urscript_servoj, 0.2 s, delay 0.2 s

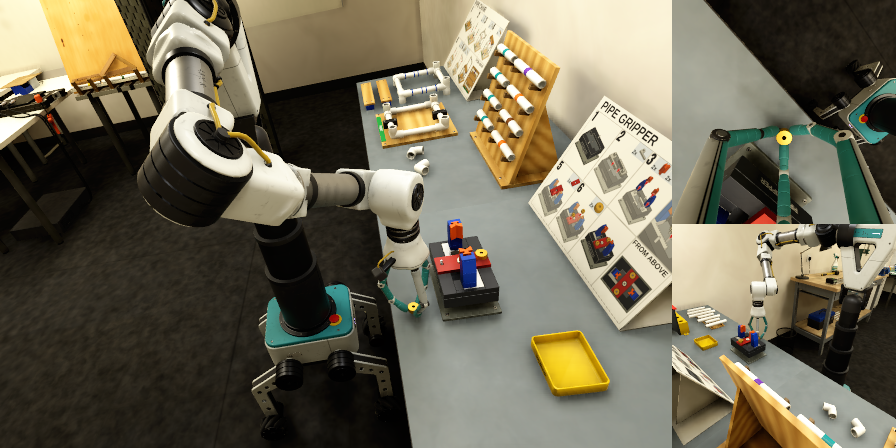R joints 38 82 -87 126 50 -57 -49, 314 -395 25, 0 1 -100, -26 97 0, 19, tips 0 -15 198, 13 8 199, -15 8 199. Torso joints 468. Base. Camera 251 -1018 740, -7 80 -59, 98 -6 -19
servoj([0.6602, 1.4245, -1.5239, 2.1934, 0.8768, -0.9919, -0.8541])
rq_move(228)
set_thumb([0.000, -0.015, 0.198])
set_index([0.013, 0.008, 0.199])
set_middle([-0.015, 0.008, 0.199])
set_torso([0.468])
set_base([0.000, 0.000, 0.0000])

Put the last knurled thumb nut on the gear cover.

servoj([0.7524, 1.5049, -1.4347, 2.3314, 1.0243, -1.1336, -1.1151])
rq_move(250)
set_thumb([0.000, -0.006, 0.195])
set_index([0.000, 0.000, 0.194])
set_middle([-0.001, 0.001, 0.193])
set_base([0.000, 0.000, 0.0003])
